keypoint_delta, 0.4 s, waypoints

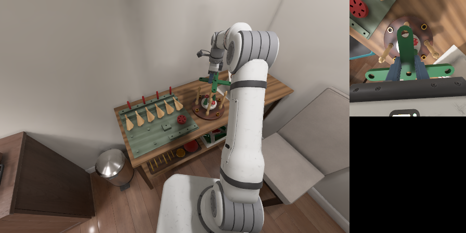R 214 528 685, 0 100 -1, 25 0 97, 27. Camera 776, 0 79 61, 100 0 0

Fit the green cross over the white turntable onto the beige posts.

R500535500502500509498500491
